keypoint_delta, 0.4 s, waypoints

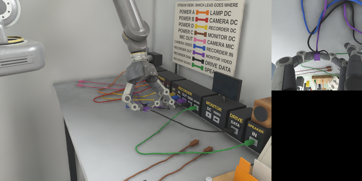R 35 355 786, 13 95 -27, 95 -4 31, 15, tips 0 -19 157, 30 96 175, 0 19 158, -30 94 176. Base. Camera 1267, 0 34 94, 100 0 0

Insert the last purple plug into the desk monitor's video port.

R480476458562484484526486488t500510495i500498501m500485493r500501500 B500500500
